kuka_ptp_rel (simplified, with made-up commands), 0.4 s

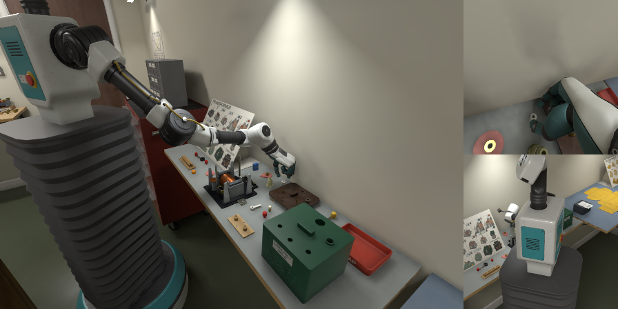R joints 12 41 54 9 -50 69, 388 -682 842, 9 3 -100, 26 -97 0, 14, tips 16 26 125, 16 67 126, 6 43 74, -10 40 66, -22 39 60. Torso joints 455. Base. Camera -395 -880 1333, 78 45 -44, 49 -87 -3

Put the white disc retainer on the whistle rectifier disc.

PTP_REL {A1 2.94, A2 -2.13, A3 -7.36, A4 -2.16, A5 5.05, A6 -1.02}
GRIP(7.4)
SET_thumb({thumb_x 0.2, thumb_y 5.1, thumb_z -0.2})
SET_index({index_x 0.2, index_y -4.7, index_z 0.0})
